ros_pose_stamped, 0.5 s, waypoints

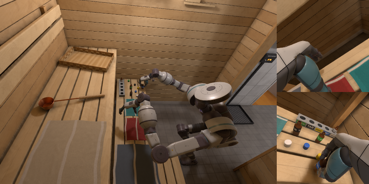R 631 -608 69, 1 -1 -100, 96 -29 1, 22, tips 21 35 153, 30 80 155, 5 76 155. L 814 -105 167, 0 0 -100, -100 0 0, 119, tips 22 14 152, 30 -130 154, 6 -130 154. Base. Camera 867 707 1230, -10 -71 -69, -99 4 11
right_pose: {position: {x: 0.6313, y: -0.6075, z: 0.0689}, orientation: {x: 0.803, y: 0.596, z: 0.001, w: 0.007}}
right_gripper: {position: 0.0225}
right_thumb: {thumb_x: 0.0213, thumb_y: 0.0351, thumb_z: 0.1527}
right_index: {index_x: 0.0296, index_y: 0.0796, index_z: 0.1548}
right_middle: {middle_x: 0.0053, middle_y: 0.0763, middle_z: 0.1547}
left_pose: {position: {x: 0.8139, y: -0.1052, z: 0.1669}, orientation: {x: 0.707, y: -0.707, z: 0.000, w: 0.000}}
left_gripper: {position: 0.1190}
left_thumb: {thumb_x: 0.0216, thumb_y: 0.0136, thumb_z: 0.1519}
left_index: {index_x: 0.0299, index_y: -0.1297, index_z: 0.1536}
left_middle: {middle_x: 0.0058, middle_y: -0.1302, middle_z: 0.1545}
base: {forward: 0.0000, left: 0.0000, turn_left: 0.000}

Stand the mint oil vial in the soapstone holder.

right_pose: {position: {x: 0.6475, y: -0.6098, z: 0.1424}, orientation: {x: 0.803, y: 0.596, z: 0.000, w: 0.006}}
right_gripper: {position: 0.0075}
right_thumb: {thumb_x: 0.0234, thumb_y: 0.0516, thumb_z: 0.1482}
right_index: {index_x: 0.0291, index_y: 0.0678, index_z: 0.1515}
right_middle: {middle_x: 0.0059, middle_y: 0.0717, middle_z: 0.1526}
left_pose: {position: {x: 0.8138, y: -0.1051, z: 0.1669}, orientation: {x: 0.707, y: -0.707, z: 0.000, w: 0.000}}
base: {forward: -0.0001, left: 0.0001, turn_left: 0.000}
